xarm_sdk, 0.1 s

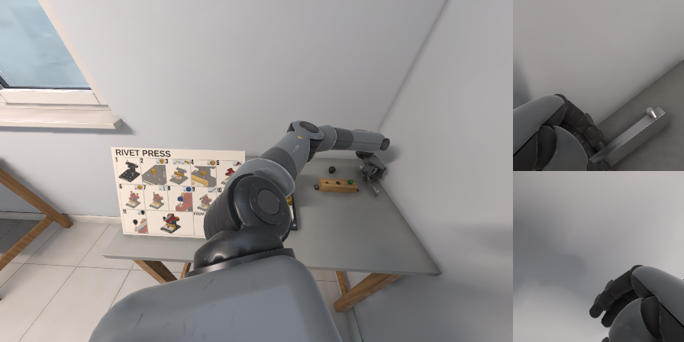R 427 -218 779, 3 -1 -100, 70 -72 2, 34, tips 17 22 123, 26 72 125, 6 72 124, -13 40 67. L 689 509 800, 0 0 -100, -96 27 0, 6, tips 17 -38 121, 25 -60 124, 6 -60 123, -13 -41 57. Base. Head 77 42. Camera 70 82 1343, 17 73 -66, 97 -23 0
right.set_servo_cartesian([427.5, -218.4, 779.5, 178.7, -0.9, 44.3])
right.set_gripper_position(298)
right.move_thumb(16.5, 21.8, 123.3)
right.move_index(25.8, 72.0, 124.9)
right.move_middle(5.6, 71.9, 124.4)
right.move_ring(-13.1, 40.2, 66.8)
left.set_servo_cartesian([689.2, 509.4, 800.3, 179.9, -0.2, -105.7])
left.set_gripper_position(51)
left.move_thumb(17.1, -37.8, 121.3)
left.move_index(24.7, -60.1, 123.5)
left.move_middle(5.6, -59.9, 123.0)
left.move_ring(-13.4, -41.2, 57.3)
base.move(0.0, 0.0, 0.0)
head.move(76.8, 41.5)

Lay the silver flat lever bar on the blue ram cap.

right.set_servo_cartesian([427.0, -218.7, 779.7, 178.7, -0.9, 44.3])
right.set_gripper_position(301)
right.move_thumb(16.7, 21.9, 123.3)
right.move_index(25.5, 71.9, 124.9)
right.move_middle(5.6, 71.8, 124.4)
right.move_ring(-13.2, 40.3, 66.3)
left.set_servo_cartesian([689.4, 509.5, 822.0, 180.0, -0.1, -105.6])
left.set_gripper_position(0)
left.move_thumb(21.3, -66.3, 107.1)
left.move_index(23.7, -43.2, 116.5)
left.move_middle(5.6, -45.2, 115.7)
left.move_ring(-13.2, -41.3, 57.1)
